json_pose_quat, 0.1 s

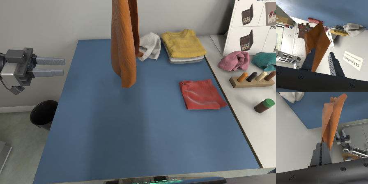R 435 -25 509, 35 45 -82, -94 21 -28, 2. L 432 205 252, 13 -96 -23, 99 13 0, 35. Base. Head -5 55. Camera 112 -6 546, 57 -5 -82, -9 -100 0
{"right": {"position": [0.435, -0.025, 0.509], "rotation": [0.292, -0.627, 0.719, 0.059], "gripper": 0.002}, "left": {"position": [0.432, 0.205, 0.252], "rotation": [0.466, 0.517, 0.591, -0.408], "gripper": 0.035}, "base": [0.000, 0.000, 0.000], "head": [-0.088, 0.959]}

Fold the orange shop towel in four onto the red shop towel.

{"right": {"position": [0.438, -0.024, 0.510], "rotation": [0.290, -0.583, 0.755, 0.071], "gripper": 0.000}, "left": {"position": [0.430, 0.203, 0.252], "rotation": [0.469, 0.513, 0.594, -0.405]}}
